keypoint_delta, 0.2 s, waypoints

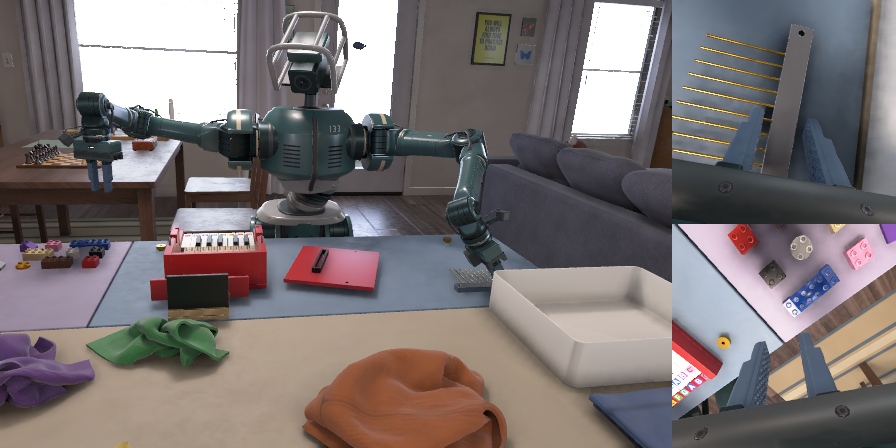R -597 331 1299, 0 100 1, -97 0 25, 28. L 422 482 1144, 56 82 10, 18 -1 -98, 37. Base. Camera 507, 1 30 95, 100 -4 0

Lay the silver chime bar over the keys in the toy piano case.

L500500500494501534507500466 B500500500
